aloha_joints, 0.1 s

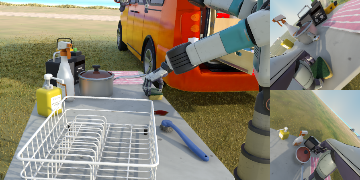R joints 107 36 -75 98 -110 93 -122, 584 -106 416, 0 0 -100, 100 0 0, 93, tips 15 -10 122, 21 103 119, 4 105 123, -13 105 119, -28 101 98. L joints 65 -13 -92 68 26 -95 107, 498 -189 19, 0 0 -100, -92 -40 0, 43, tips 17 -15 122, 21 -73 123, 4 -71 123, -12 -68 120, -28 -67 108. Torso joints 366. Camera 221 1053 445, 27 -91 -31, -95 -29 4
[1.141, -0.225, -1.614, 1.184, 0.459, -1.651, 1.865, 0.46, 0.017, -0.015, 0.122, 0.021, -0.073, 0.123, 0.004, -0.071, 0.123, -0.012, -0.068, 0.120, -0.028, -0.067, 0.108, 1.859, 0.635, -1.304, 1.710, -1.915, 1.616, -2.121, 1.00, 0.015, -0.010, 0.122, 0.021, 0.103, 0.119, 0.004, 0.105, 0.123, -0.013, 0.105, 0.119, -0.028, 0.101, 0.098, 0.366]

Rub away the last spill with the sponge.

[1.147, -0.265, -1.602, 1.080, 0.461, -1.598, 1.823, 0.30, 0.016, -0.020, 0.121, 0.021, -0.069, 0.122, 0.004, -0.069, 0.122, -0.012, -0.065, 0.119, -0.028, -0.067, 0.108, 1.859, 0.634, -1.304, 1.708, -1.916, 1.615, -2.122, 1.00, 0.015, -0.010, 0.122, 0.021, 0.103, 0.119, 0.004, 0.105, 0.123, -0.013, 0.105, 0.119, -0.028, 0.101, 0.098, 0.366]
